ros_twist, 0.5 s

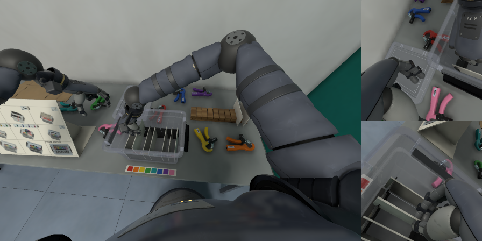R 445 115 134, -8 -20 -98, 34 91 -22, 0, tips 15 35 126, 21 47 121, 6 48 118, -10 40 66, -21 39 59. L 532 244 245, -11 15 -98, -61 77 19, 75, tips 15 -2 124, 24 -92 125, 6 -92 125, -10 -40 66, -21 -39 59. Base. Camera 122 -17 620, 57 -14 -81, -24 -97 0

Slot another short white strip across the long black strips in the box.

right_twist: {linear: {x: 0.000, y: -0.002, z: -0.074}, angular: {x: 0.00, y: 0.00, z: 0.00}}
right_gripper: {position: 0.000}
right_thumb: {thumb_x: -0.001, thumb_y: 0.020, thumb_z: -0.008}
right_index: {index_x: 0.001, index_y: -0.002, index_z: -0.002}
right_middle: {middle_x: 0.000, middle_y: 0.003, middle_z: 0.004}
right_ring: {ring_x: 0.000, ring_y: 0.000, ring_z: 0.000}
right_little: {little_x: 0.000, little_y: 0.000, little_z: 0.000}
left_twist: {linear: {x: 0.000, y: 0.000, z: 0.000}, angular: {x: 0.00, y: 0.00, z: 0.00}}
left_gripper: {position: 0.075}
left_thumb: {thumb_x: 0.000, thumb_y: 0.000, thumb_z: 0.000}
left_index: {index_x: 0.000, index_y: 0.000, index_z: 0.000}
left_middle: {middle_x: 0.000, middle_y: 0.000, middle_z: 0.000}
left_ring: {ring_x: 0.000, ring_y: 0.000, ring_z: 0.000}
left_little: {little_x: 0.000, little_y: 0.000, little_z: 0.000}
cmd_vel: {linear: {x: 0.000, y: 0.000}, angular: {z: 0.000}}
